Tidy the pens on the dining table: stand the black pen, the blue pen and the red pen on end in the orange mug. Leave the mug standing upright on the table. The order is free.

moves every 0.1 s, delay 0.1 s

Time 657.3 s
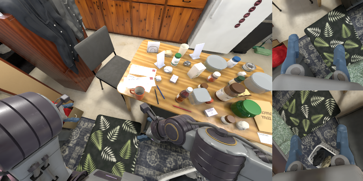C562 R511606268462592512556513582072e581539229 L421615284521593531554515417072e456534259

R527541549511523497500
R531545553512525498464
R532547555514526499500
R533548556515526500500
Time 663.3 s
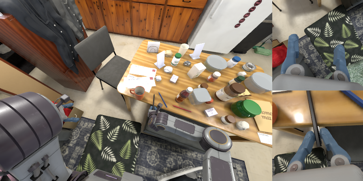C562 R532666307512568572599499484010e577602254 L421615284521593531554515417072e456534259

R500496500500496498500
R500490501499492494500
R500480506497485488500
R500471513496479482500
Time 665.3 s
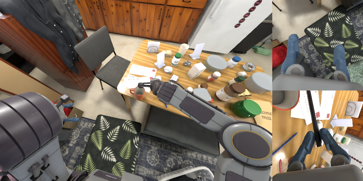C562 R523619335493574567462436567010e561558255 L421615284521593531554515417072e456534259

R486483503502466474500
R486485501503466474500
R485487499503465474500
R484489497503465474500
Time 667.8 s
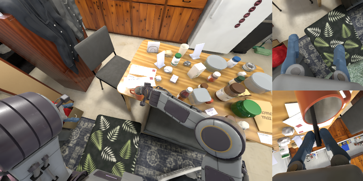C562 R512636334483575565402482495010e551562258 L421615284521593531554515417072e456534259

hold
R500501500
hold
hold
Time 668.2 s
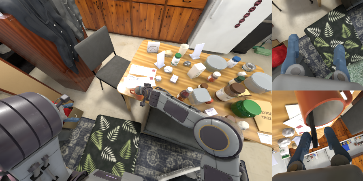C562 R512637334484575565402482496027e551562258 L421615284521593531554515417072e456534259

hold
hold
hold
hold
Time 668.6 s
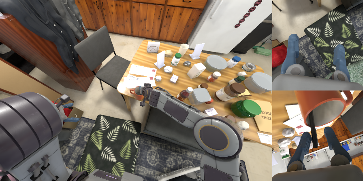C562 R512637334484575565402482496027e551562258 L421615284521593531554515417072e456534259

hold
R501496498
R502491496500501501500
R504482493500502502500
R506475491500503503500
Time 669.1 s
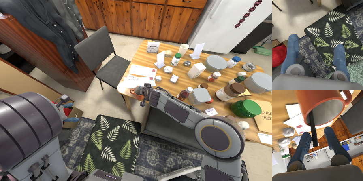C562 R512634333484574565402481497027e552560257 L421615284521593531554515417072e456534259

R508472489499505505500
R511475489498508508510
R514484490497514514500
R518493492496520520500
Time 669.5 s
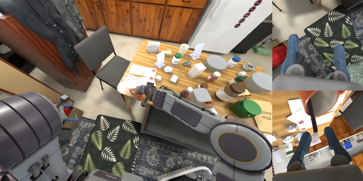C562 R515626329483574565403475503027e558554253 L421615284521593531554515417072e456534259

R520502493495526526500
R522508494494529529500
R523511494493531530500
R524512494493531531500
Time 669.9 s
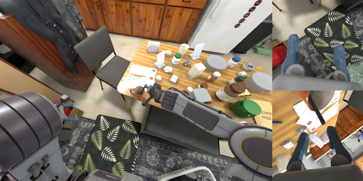C562 R522627327481573566420449532037e569557252 L421615284521593531554515417072e456534259

R524513494493531531500
R523514494492531532500
R523515494492531532500e532525492
R523516494492530532500
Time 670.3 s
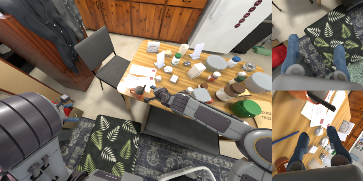C562 R530631325479571567460431561037e580564250 L421615284521593531554515417072e456534259

R524517494492530531500
R524517494492530531500
R523518494491530532500
R524519494491530532500
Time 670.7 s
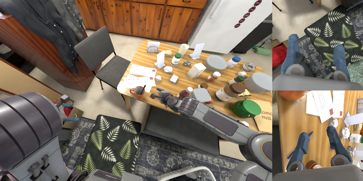C562 R539638323476570568517434573037e589573246 L421615284521593531554515417072e456534259

R524520494491529532500
R524521494491529532500
R523521494491529532500
R523522494490529532500
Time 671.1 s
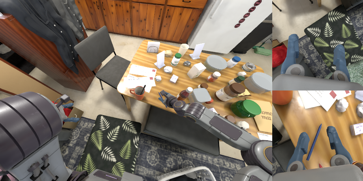C562 R546644321474568568558454568037e596581241 L421615284521593531554515417072e456534259

R522522494490527532500
R521522494491526530500
R517518495493521524500
R512512497495515517500
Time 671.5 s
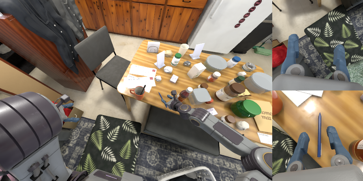C562 R553651319472566569587488547037e601588236 L421615284521593531554515417072e456534259

R507507499497508509500
hold
hold
hold
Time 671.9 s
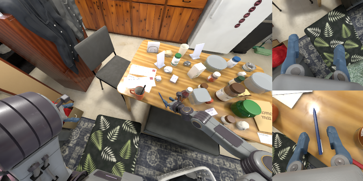C562 R556654319471566570592500538037e601590235 L421615284521593531554515417072e456534259

R498504502500500500472
R496509505
R493517510500501500500
R490523513
R491524513
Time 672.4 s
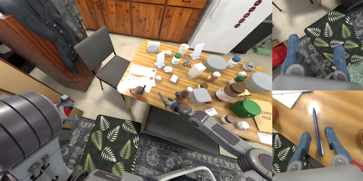C562 R554657321472566570593500538020e598593238 L421615284521593531554515417072e456534259

R492522511501501500500
R496516507
R498510503
R500506497500504500500
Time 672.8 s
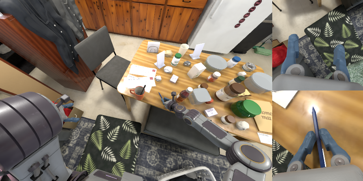C562 R552664324472565570593500537007e595596242 L421615284521593531554515417072e456534259

R501502492499508500500
R503502482498515500497
R503502474498521500500
R504501469498525500500e507506490
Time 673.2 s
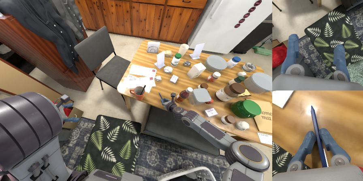C562 R552665321480566573596500527008e597597240 L421615284521593531554515417072e456534259

R504501468498526500506
R504503472498522499509
R504504478499516499490
R502503487499509499504
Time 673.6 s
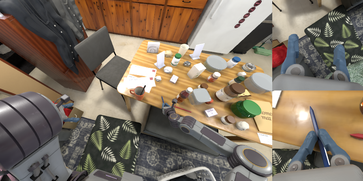C562 R554664312500566575600500499006e598599237 L421615284521593531554515417072e456534259

R501499494499503500516
R500491497499497500500
R500482500499492500500
R500483500500492500500
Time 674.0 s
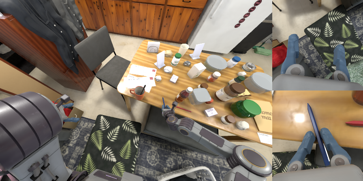C562 R554663310503567574600500496021e599597237 L421615284521593531554515417072e456534259

R500490500
hold
hold
hold
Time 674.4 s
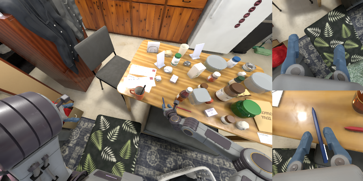C562 R554659310498567574600500502023e600596236 L421615284521593531554515417072e456534259

hold
R501502495499500500500
R501504490499499500500
R502509481498498500500
R502512475498496499500
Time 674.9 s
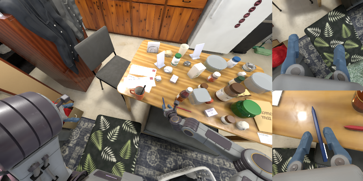C562 R554660308498567574600500503023e601596234 L421615284521593531554515417072e456534259

R502515475
R502515479499497500500
R501513487
R500510493499499500477
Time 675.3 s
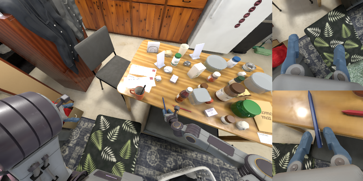C562 R555665300496569572600500506023e604598229 L421615284521593531554515417072e456534259

hold
hold
hold
hold
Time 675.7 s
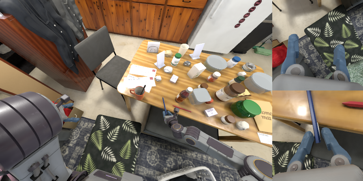C562 R555667299495569572600500507011e604598229 L421615284521593531554515417072e456534259

hold
hold
hold
hold
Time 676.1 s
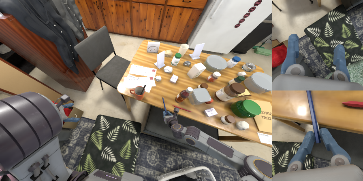C562 R555667299495569572600500507010e604598229 L421615284521593531554515417072e456534259

hold
R501496501500497497500
R500491502500493494500
R498481508500487489500
R494471515500483485500
R487460527500480483500
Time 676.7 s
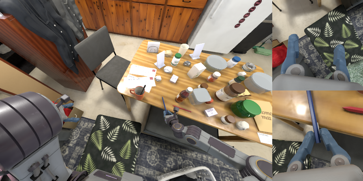C562 R555663300494570572598492516010e603594231 L421615284521593531554515417072e456534259

R482453536500479481500
R477448542500477479500
R474447542500474477500
R473449539500471475500
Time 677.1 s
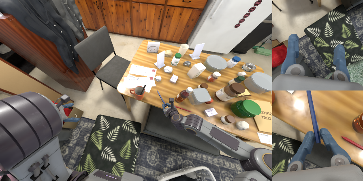C562 R547645314491571570584467544010e596583242 L421615284521593531554515417072e456534259

R472451534501468473500
R473455530502467472500e469469520
R474459526503466472500
R475463523503466473500
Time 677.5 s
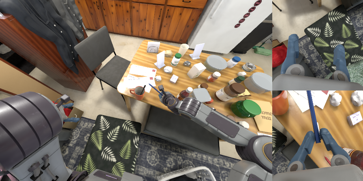C562 R538630324488573567547445569010e585572249 L421615284521593531554515417072e456534259

R475466520503466473500
R475470517504465474500
R475473514504465474500
R476475512505465474500
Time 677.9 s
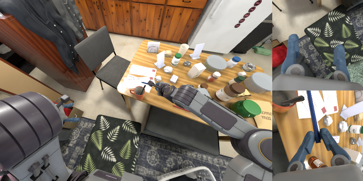C562 R529619331484575565498434575010e575563252 L421615284521593531554515417072e456534259

R477477511505465474500
R476480510505465474500
R476483508506464474500
R476486507506464475500
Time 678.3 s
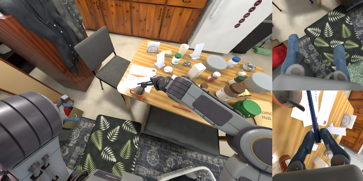C562 R522612334481576562455437563010e565557253 L421615284521593531554515417072e456534259

R477488505507464475500
R477490504507464476500
R477491503508464476500
R477494502508464476500
